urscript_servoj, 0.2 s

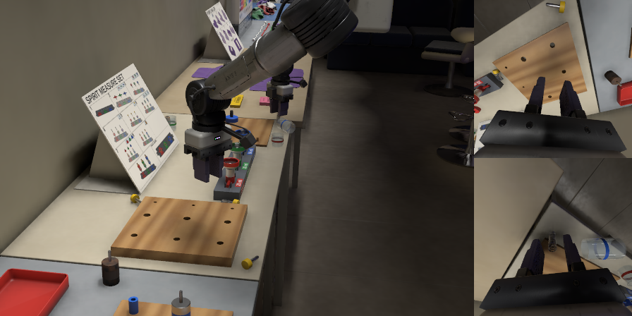R joints 3 76 -64 96 56 -35 -13, 218 -521 47, 0 0 -100, -71 70 0, 36. L joints 14 83 -57 118 61 -58 6, 293 449 188, 0 0 -100, 57 82 0, 29. Torso joints 605. Base. Camera 57 1659 701, 13 -92 -36, -99 -15 2
servoj([0.0537, 1.3316, -1.1176, 1.6682, 0.9844, -0.6075, -0.2264]) # right
rq_move(158) # right
servoj([0.2498, 1.4526, -0.9895, 2.0600, 1.0583, -1.0050, 0.1078]) # left
rq_move(178) # left
set_torso([0.605])
set_base([0.000, 0.000, 0.0000])

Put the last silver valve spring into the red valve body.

servoj([0.0485, 1.3323, -1.1156, 1.6728, 0.9627, -0.6041, -0.2069]) # right
rq_move(255) # right
rq_move(176) # left
